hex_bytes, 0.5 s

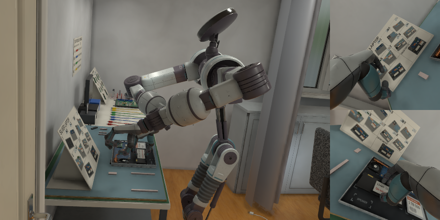R -55 699 1707, -3 100 0, -100 -3 -5, 36, tips 20 32 153, 33 87 154, 10 91 154. L -170 584 1402, -35 91 -21, 92 30 -24, 16, tips 24 -32 133, 26 -84 135, 9 -54 93. Base. Camera 751, 3 25 97, 99 -11 0

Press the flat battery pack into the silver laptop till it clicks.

7FB7F684E800800800D1B800800800800800800800800800800800800800800800DB2800800800800800800800800800800800800
